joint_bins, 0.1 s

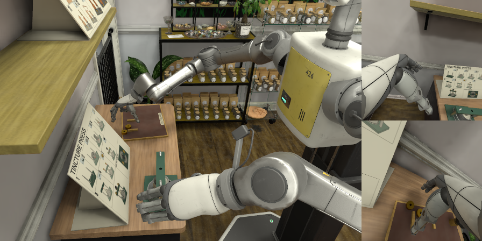R joints 35 60 -52 90 33 -55 66, 696 -449 847, 0 0 -100, 95 -31 0, 104, tips 9 -10 133, 26 113 135, 7 112 135, -11 44 71. L joints 13 89 -10 135 66 -44 88, 563 311 1164, 16 -65 -74, -97 -24 0, 104, tips 9 10 133, 25 -112 135, 6 -113 135, -11 -113 131. Torso joints 774. Base. Camera 611 691 1600, -14 -82 -56, -99 15 2

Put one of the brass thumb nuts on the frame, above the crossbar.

128 127 128 127 127 128 128 235 129 130 128 128 125 128 128 125 128 128 128 128 128 128 128 128 128 128 128 255 128 128 128 128 128 128 128 128 128 128 128 128 128 128 128 128
